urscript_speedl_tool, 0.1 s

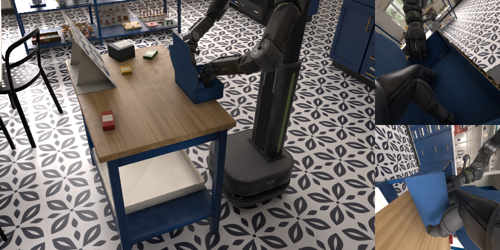R -9 833 1592, -49 80 -36, 47 -11 -88, 44, tips 13 13 104, 18 72 105, 3 67 105, -10 67 102, -23 68 92. L 67 858 1460, -3 100 1, 54 3 -84, 81, tips 13 10 102, 18 -89 104, 3 -90 105, -11 -90 102, -24 -88 86. Base. Camera 1651, 0 59 81, 100 0 0

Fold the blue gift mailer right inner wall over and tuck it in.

speedl(in_tool([0.014, 0.019, 0.034, 0.63, -0.15, 0.21]), a=5) # right
rq_move(125) # right
set_thumb([0.000, -0.022, 0.000]) # right
set_index([0.002, -0.014, -0.002]) # right
set_middle([-0.001, 0.016, 0.009]) # right
set_ring([0.000, 0.000, 0.000]) # right
set_little([0.000, 0.000, 0.000]) # right
speedl(in_tool([0.000, 0.000, 0.000, 0.00, 0.00, 0.00]), a=5) # left
rq_move(27) # left
set_thumb([0.000, 0.000, 0.000]) # left
set_index([0.000, 0.000, 0.000]) # left
set_middle([0.000, 0.000, 0.000]) # left
set_ring([0.000, 0.000, 0.000]) # left
set_little([0.000, 0.000, 0.000]) # left
set_base([0.000, 0.000, 0.00])
